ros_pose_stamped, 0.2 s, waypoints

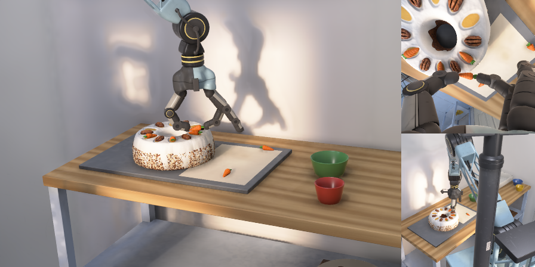R 769 -97 112, 0 0 -100, 82 -57 0, 35, tips 0 -31 158, 30 111 168, 0 27 160, -30 110 168. Base. Camera -303 -1434 669, 60 74 -32, 76 -64 -6
pose: {position: {x: 0.7692, y: -0.0967, z: 0.1116}, orientation: {x: 0.886, y: 0.465, z: -0.001, w: 0.001}}
gripper: {position: 0.0349}
thumb: {thumb_x: 0.0000, thumb_y: -0.0309, thumb_z: 0.1581}
index: {index_x: 0.0303, index_y: 0.1110, index_z: 0.1679}
middle: {middle_x: 0.0000, middle_y: 0.0273, middle_z: 0.1600}
ring: {ring_x: -0.0303, ring_y: 0.1102, ring_z: 0.1677}
base: {forward: 0.0000, left: 0.0000, turn_left: 0.000}

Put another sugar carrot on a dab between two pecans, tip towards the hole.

pose: {position: {x: 0.7932, y: -0.0645, z: 0.1157}, orientation: {x: 0.841, y: 0.541, z: -0.001, w: 0.001}}
gripper: {position: 0.0200}
thumb: {thumb_x: 0.0000, thumb_y: -0.0290, thumb_z: 0.1576}
index: {index_x: 0.0303, index_y: 0.1116, index_z: 0.1672}
middle: {middle_x: 0.0000, middle_y: 0.0245, middle_z: 0.1593}
ring: {ring_x: -0.0303, ring_y: 0.1103, ring_z: 0.1676}
